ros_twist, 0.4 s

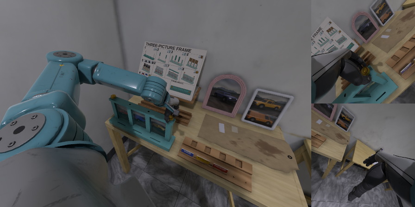R 395 -334 283, 0 0 -100, 100 0 0, 96, tips 15 -12 123, 21 106 124, 4 106 125. L 426 333 194, 0 -1 -100, -96 -27 1, 32, tips 15 -23 124, 21 -70 125, 4 -71 126. Base. Head 51 39. Camera 119 66 603, 49 60 -63, 77 -64 0

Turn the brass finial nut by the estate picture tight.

right_twist: {linear: {x: 0.000, y: 0.000, z: 0.000}, angular: {x: 0.00, y: 0.00, z: 0.00}}
right_gripper: {position: 0.096}
right_thumb: {thumb_x: 0.000, thumb_y: 0.000, thumb_z: 0.000}
right_index: {index_x: 0.000, index_y: 0.000, index_z: 0.000}
right_middle: {middle_x: 0.000, middle_y: 0.000, middle_z: 0.000}
left_twist: {linear: {x: 0.000, y: 0.001, z: 0.001}, angular: {x: 0.01, y: 0.00, z: 2.04}}
left_gripper: {position: 0.031}
left_thumb: {thumb_x: 0.000, thumb_y: 0.000, thumb_z: 0.000}
left_index: {index_x: 0.000, index_y: 0.000, index_z: 0.000}
left_middle: {middle_x: 0.000, middle_y: 0.000, middle_z: 0.000}
cmd_vel: {linear: {x: 0.000, y: 0.000}, angular: {z: 0.000}}
head: {pan: 0.00, tilt: 0.00}
